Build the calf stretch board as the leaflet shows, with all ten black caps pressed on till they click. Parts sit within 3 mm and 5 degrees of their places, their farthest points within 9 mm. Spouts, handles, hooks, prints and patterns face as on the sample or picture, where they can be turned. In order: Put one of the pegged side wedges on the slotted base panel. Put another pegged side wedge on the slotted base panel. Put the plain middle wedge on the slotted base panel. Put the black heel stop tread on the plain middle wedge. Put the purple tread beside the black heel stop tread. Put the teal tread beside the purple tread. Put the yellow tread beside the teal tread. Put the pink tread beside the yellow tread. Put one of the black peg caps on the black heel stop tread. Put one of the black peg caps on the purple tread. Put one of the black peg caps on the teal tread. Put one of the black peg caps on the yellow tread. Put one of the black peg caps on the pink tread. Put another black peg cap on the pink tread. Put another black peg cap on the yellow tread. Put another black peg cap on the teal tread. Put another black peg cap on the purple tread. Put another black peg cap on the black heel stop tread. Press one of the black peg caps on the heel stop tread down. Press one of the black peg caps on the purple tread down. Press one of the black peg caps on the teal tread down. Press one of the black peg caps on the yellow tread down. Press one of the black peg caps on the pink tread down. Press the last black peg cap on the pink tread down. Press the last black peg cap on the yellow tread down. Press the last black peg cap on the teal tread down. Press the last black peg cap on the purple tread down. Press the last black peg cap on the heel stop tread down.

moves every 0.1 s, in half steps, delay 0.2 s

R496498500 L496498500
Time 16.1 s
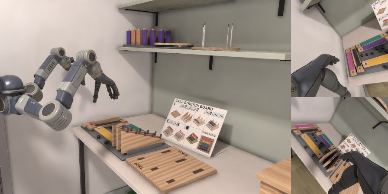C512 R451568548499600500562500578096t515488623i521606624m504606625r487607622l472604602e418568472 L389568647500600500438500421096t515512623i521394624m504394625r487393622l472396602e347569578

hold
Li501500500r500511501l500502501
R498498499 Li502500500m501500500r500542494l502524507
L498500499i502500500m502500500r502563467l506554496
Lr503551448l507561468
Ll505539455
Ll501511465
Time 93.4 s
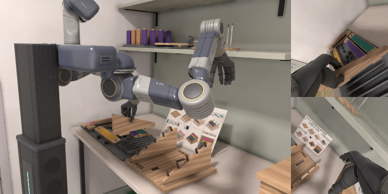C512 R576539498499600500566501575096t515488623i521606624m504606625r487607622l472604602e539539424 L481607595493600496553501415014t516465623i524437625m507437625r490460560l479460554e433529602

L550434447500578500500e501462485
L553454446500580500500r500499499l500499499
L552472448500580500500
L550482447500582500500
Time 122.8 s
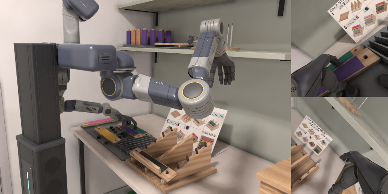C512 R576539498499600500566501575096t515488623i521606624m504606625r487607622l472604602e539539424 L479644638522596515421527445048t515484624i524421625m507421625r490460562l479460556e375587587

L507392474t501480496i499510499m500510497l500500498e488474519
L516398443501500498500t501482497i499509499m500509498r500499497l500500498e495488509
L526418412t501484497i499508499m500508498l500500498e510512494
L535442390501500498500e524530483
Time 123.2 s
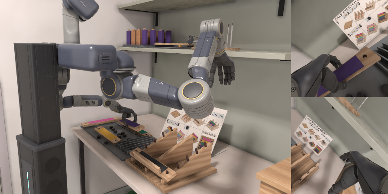C512 R576539498499600500566501575096t515488623i521606624m504606625r487607622l472604602e539539424 L480627636522596515421527445049t515485624i524422625m506422625r490460559l479459554e372584589

L540460381504500497500t500485498i499507499r499499499l500499499e535538480
L541476375t500482497i500508499m500509498e544542476
L539486374501500498500t501480497i500509499m500510498r499499499l500499499e552542473
L539494374502502496500t501479496r500499499e558540472
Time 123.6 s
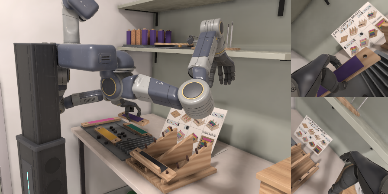C512 R576539498499600500566501575096t515488623i521606624m504606625r487607622l472604602e539539424 L487613614524596517421529446049t516485624i523421625m506421625r490459557l479459552e377589586

L539500374502502496500i499509499r500498499e563538470
L541502375502500496500t501479497e570532469
L541502375e578526468
L539502374501500498500t501480497e582520468
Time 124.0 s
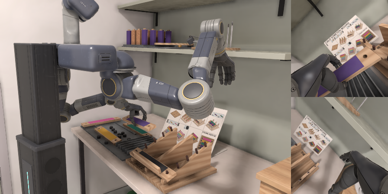C512 R576539498499600500566501575096t515488623i521606624m504606625r487607622l472604602e539539424 L496611587526595518422531446049t515485624i524422625m507421626r490457556l478458551e389598580

L538504375502502496500e587510471
L539504374t501481497e594502472
L539504374502500496500e602494470
L540506372502500496500e607486464
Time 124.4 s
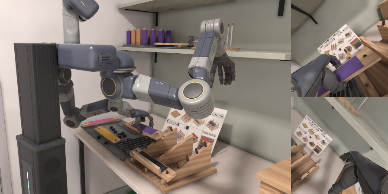C512 R576539498499600500566501575096t515488623i521606624m504606625r487607622l472604602e539539424 L505612560528594519422533447049t515485624i524422625m507421626r490457556l478458551e407602573

L542508373502502496500e606480454
L541510379502502496500t501482497i499508499m499509498e596476446
L536514392502502496500e580476442
L526520425
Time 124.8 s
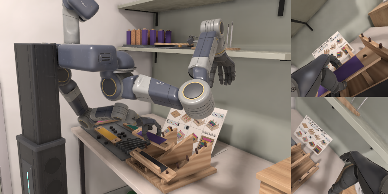C512 R576539498499600500566501575096t515488623i521606624m504606625r487607622l472604602e539539424 L515614533530593520423536447049t515485624i524422625m507421626r490457556l478458551e429600565

L518524462
L507516486
hold
hold
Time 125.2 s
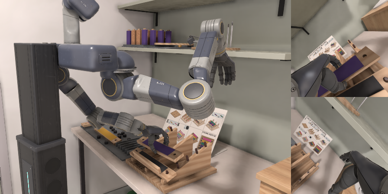C512 R576539498499600500566500575096t515488623i521606624m504606625r487607622l472604602e539539424 L522619516531593521424537447049t516485624i523421625m506421626r490457556l478458551e441596555

L497498501
L498500499502500501500
L500508500508498502500
L502516501513496505500
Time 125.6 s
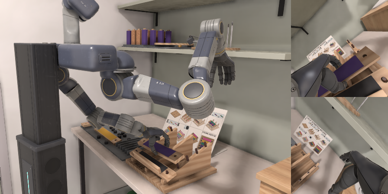C512 R576539498499600500566501575096t515488623i521606624m504606625r487607622l472604602e539539424 L522619516531593521423537448049t516485624i523421625m506421626r490457556l478458551e441596555

L504520502512498504500
L503518504
L503518504
L503516504
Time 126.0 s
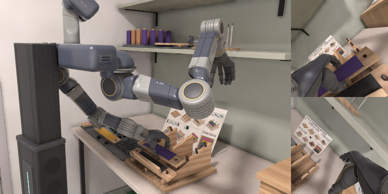C512 R576539498499600500566500575096t515488623i521606624m504606625r487607622l472604602e539539424 L523622516528592527423539449049t516485624i523421625m506421626r490457556l478458551e443595553

L499510502
hold
hold
Lt500481497i500509499
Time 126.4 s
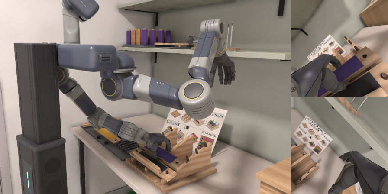C512 R576539498499600500566501575096t515488623i521606624m504606625r487607622l472604602e539539424 L524626517528592528423539449049t516485624i523421625m506421626r490457556l478458551e442596553

L497500501t500486498i500507499m500507498
Lt500495500i500502500m500503500
L497502501t500501500i500499500m500499500
L498500499t500502500i500498500m500498500
Lt500503500i500497500m500497500
Lt500505500i500496500m500496500
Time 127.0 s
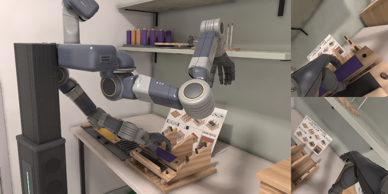C512 R576539498499600500566500575096t515488623i521606624m504606625r487607622l472604602e539539424 L524626517528592528423539449051t516486624i524420625m506420626r490457556l478458551e442596553

L497498501t500507500m500496500r500502504l500502504
L496496500t500507500r500501503l500501503
L493490496t500507500m500499499r500502507l501502506
L488470494t499507500r500501504l500500503
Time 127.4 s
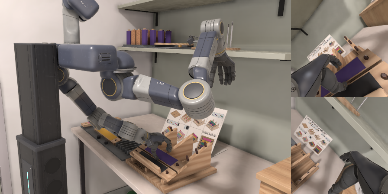C512 R576539498499600500566501575096t515488623i521606624m504606625r487607622l472604602e539539424 L524626517528592528423539449057t516488624i524416625m506416626r490458558l478459553e442596553

L482450500500500500500t500501500r500500504l500500503
L470446536496500503500t500498500r500500502l500500502e487498534
L460454581495500504500r500500502e458508559
L459474612495500506500e429520567
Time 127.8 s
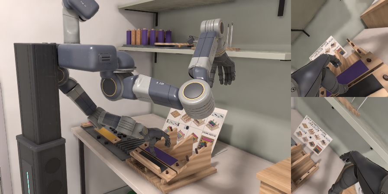C512 R576539498499600500566500575096t515488623i521606624m504606625r487607622l472604602e539539424 L521619517528592527423539449063t515494624i524416625m506415625r490459563l478460557e443596553

L461492626494500508500r500500502l501500501e412522560
L465504631494500508500r500501501e405520552
L468510630495500506500r500501501e404516540
L470516631495500506500l500501501e410510530
